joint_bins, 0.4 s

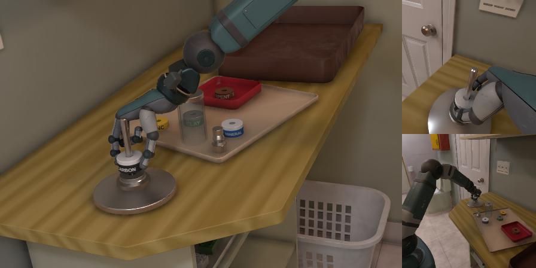R joints -16 35 90 10 42, 720 219 70, 14 46 -88, 96 -29 0, 25, tips 15 18 124, 16 73 125, 7 44 63. Torso joints 530. Base. Camera 374 1159 565, 20 -89 -42, -98 -17 -10

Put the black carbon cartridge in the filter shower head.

128 131 129 124 128 27 128 125 129 128 131 129 128 128 128 128 128 128 128
